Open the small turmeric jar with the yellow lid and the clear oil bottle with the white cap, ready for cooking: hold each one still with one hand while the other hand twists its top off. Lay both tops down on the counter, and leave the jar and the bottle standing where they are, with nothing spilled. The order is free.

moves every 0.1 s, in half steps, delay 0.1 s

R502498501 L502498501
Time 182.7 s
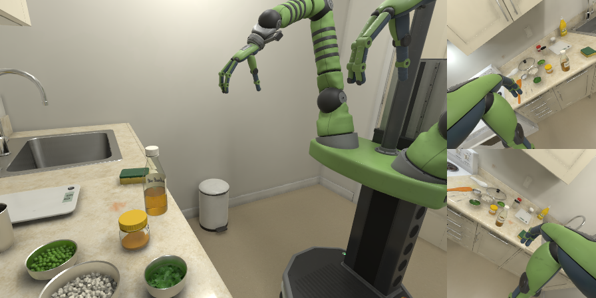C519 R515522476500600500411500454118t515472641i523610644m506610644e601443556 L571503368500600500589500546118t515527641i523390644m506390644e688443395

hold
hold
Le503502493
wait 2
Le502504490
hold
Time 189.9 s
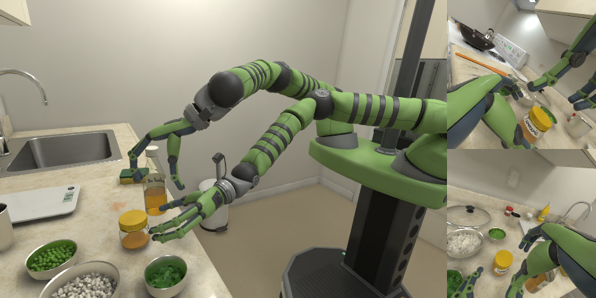C519 R463566374482597485402483510084t515491643i523590644m506590644e545514466 L463587371407532484487513598102t515518643i523401644m506400644e580533458

hold
R499512493 L502498501
R500502500
hold
hold
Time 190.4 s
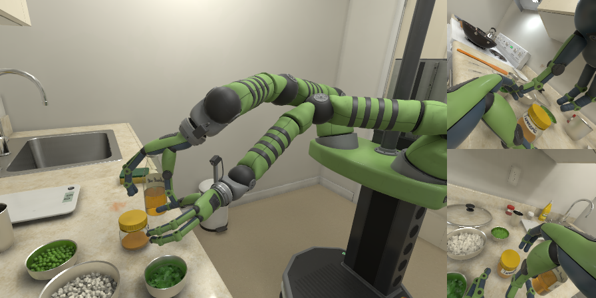C519 R461570372481597485402483511084t515491643i523590644m506590644e548520461 L463587371406531483486512598102t515518643i523401644m506400644e580535458

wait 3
R505496502 L504496502
R507496503 L506496501
R506496505
hold
hold
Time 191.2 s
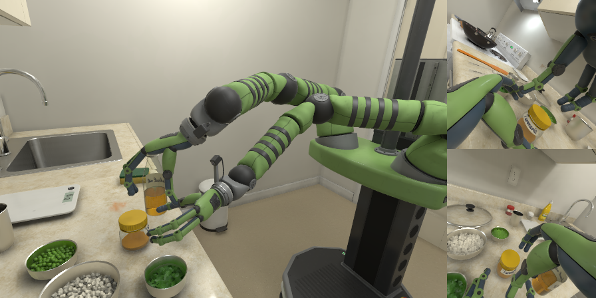C519 R461570372481597485402482511084t515491643i523590644m506590644e548519462 L463587371406531483486512598102t515518643i523401644m506400644e580535459

R504498502
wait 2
L490502498
L471512496
L451522493500502500500
L438528491
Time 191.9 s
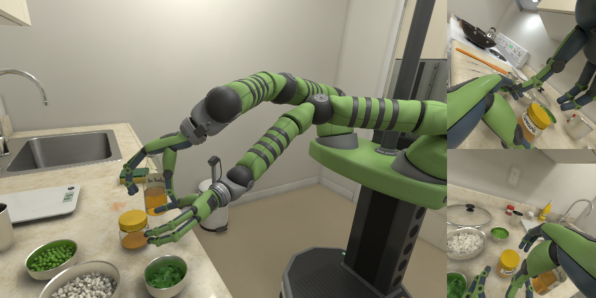C519 R462570372481597485402482511084t515491643i523590644m506590644e548519462 L459589370406531483487512598102t515518643i523401644m506400644e578535454

R504498502 L435528492
L440526497
L449522501
L460518506
L473510505
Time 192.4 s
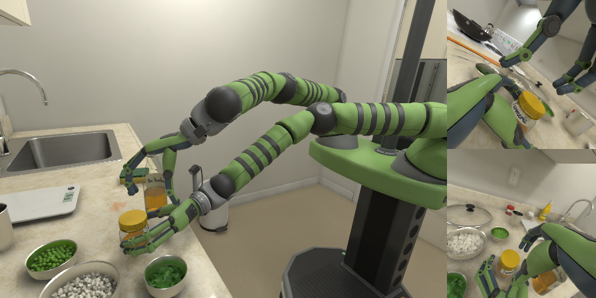C519 R462570372481597485402482511084t515491643i523590644m506590644e547519462 L447594370406531484487512598102t515518643i523401644m506400644e575540438

hold
hold
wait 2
Lt500497501i500503500m500504500
Lt500496502i500504500m500505500
Lm500505500
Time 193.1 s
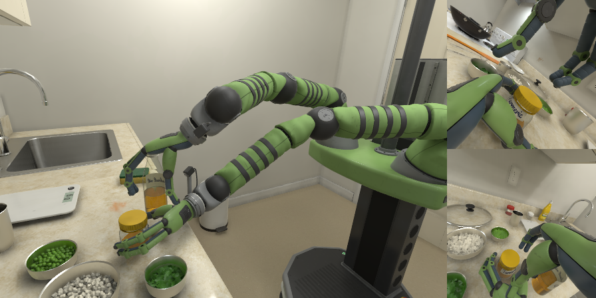C519 R462570372481597485402482511084t515491643i523590644m506590644e547519462 L445595370406531484487512598099t515517643i523402644m506402644e574542435

Li500504500m500505500
Li500504500m500505500
Lt500495498i500504500m500505500
Li500504500m500505500
Li500504500m500505500
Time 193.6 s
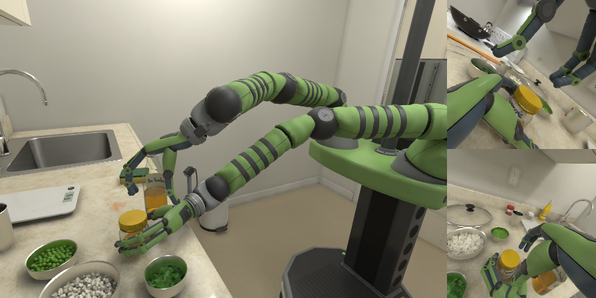C519 R462570372481597485402482511084t515491643i523590644m506590644e547519462 L445595370406531484487512598091t515514645i523408644m506409644e574542435

Lt500495500i500504500m500505500
Lt500495501i500504500m500505500
Lt500495501i500504500m500505500
Lt500497501i500505500m500505500
Lt500502500i500505500m501500500
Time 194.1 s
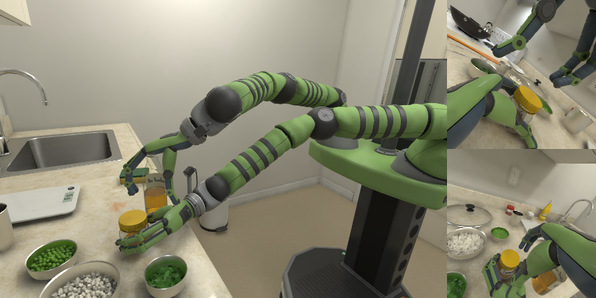C519 R462570372481597485402482511084t515491643i523590644m506590644e547519462 L445595370406531484487512598076t515506644i523415644m506417644e574542435

Lt500503499i500505499
Li500505500m500499500
Lt500499500i500501499m500501499
Lt500485504i500508499m499506499
Lt500472506i499516497m500510498
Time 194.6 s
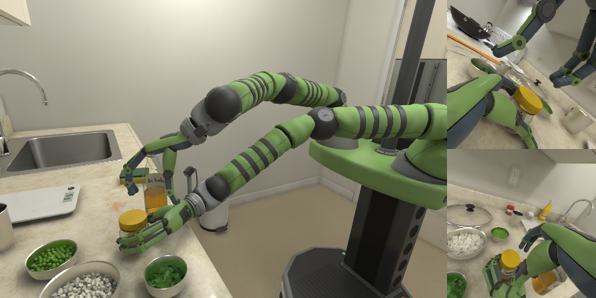C519 R462570372481597485402482511084t515491643i523590644m506590644e547519462 L445595370406531484487512598076t515509643i523419644m506417644e574542435

L505498502t501467505i498521495m500512497
L515498505t501472504i498522495m500513497
L525498507t501477503i498523495
L535498510t501478502m499514496
L540498514i498524494e508496554
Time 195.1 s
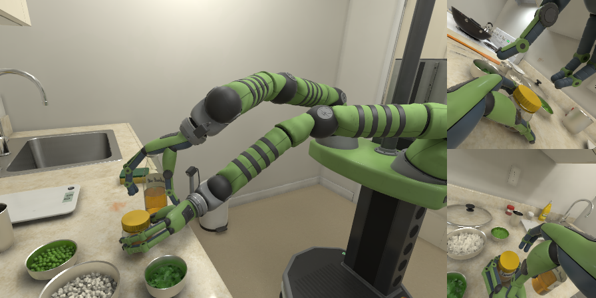C519 R462570372481597485402482511084t515491643i523590644m506590644e547519462 L448595371406531484487512598062t515495648i523419644m506418644e575540439

L543498513
R504504502 L543498513
R502522501 L537498510
R501542498500502500500 L529500509
R501558498 L520502505
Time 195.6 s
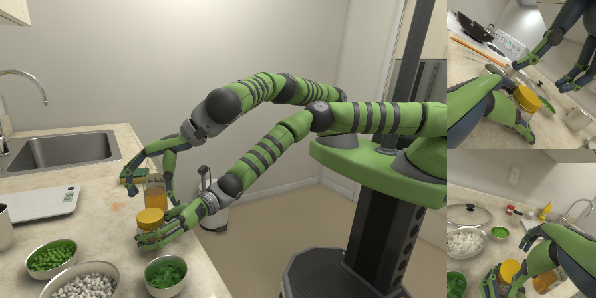C519 R462573372481597485402483511084t515491643i523590644m506590644e547520462 L455595373406531484488512598063t515497648i523419644m506418644e577540450

R501560498 L513504501
R502556501e496538498 L506504501
R502544501498500499500 Lt501480502i498523495
R504530502
hold
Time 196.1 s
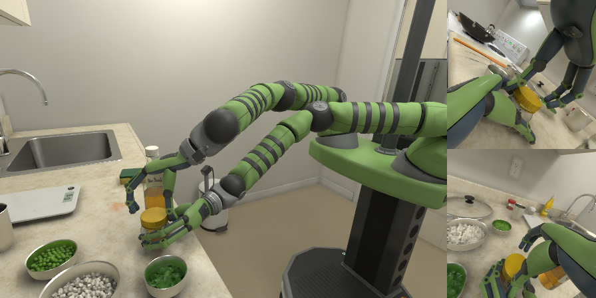C519 R461584372481597484402483512084t515492643i523590644m506590644e547526461 L456595374406531484487512598062t515496648i523420644m506418644e578540452

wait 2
R504498500t501500500i500499500m500499500
R505500498t500504501i500495500m500495500
hold
Rt500504501i500495500m500495500
Rt500504501i500495500m500495500
